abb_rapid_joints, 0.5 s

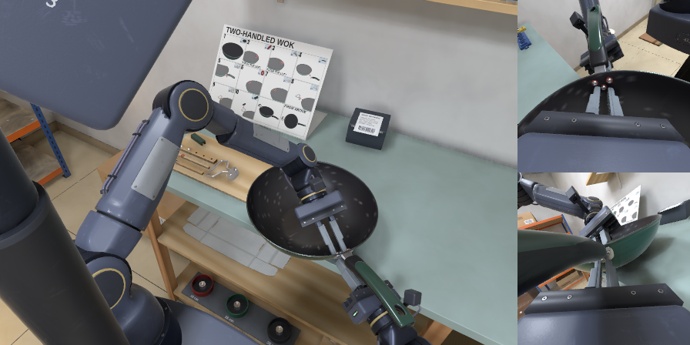R joints 72 71 41 120 63 40 18, 424 -129 55, 54 84 7, 81 -50 -29, 7. L joints -5 64 15 77 25 63 40, 447 -103 66, -45 -72 -53, -69 66 -30, 13. Torso joints 526. Base. Camera -70 -199 746, 64 38 -67, 51 -86 0
T_ROB_R: MoveAbsJ [71.7,71.3,40.6,120.2,62.9,40.0,18.1], vmax, fine, tool0;
T_ROB_R: g_MoveTo 7.1;
T_ROB_L: MoveAbsJ [-5.1,64.2,14.7,77.2,25.5,63.4,39.8], vmax, fine, tool0;
T_ROB_L: g_MoveTo 13.0;
Set_torso [526.1];
Set_base [0.0,0.0,0.0];

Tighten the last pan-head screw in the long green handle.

T_ROB_R: MoveAbsJ [71.6,71.3,40.7,120.2,63.0,39.9,18.0], vmax, fine, tool0;
T_ROB_R: g_MoveTo 4.5;
T_ROB_L: MoveAbsJ [-12.8,67.2,4.3,68.6,29.6,76.9,78.8], vmax, fine, tool0;
T_ROB_L: g_MoveTo 9.0;
Set_base [0.1,0.1,0.0];
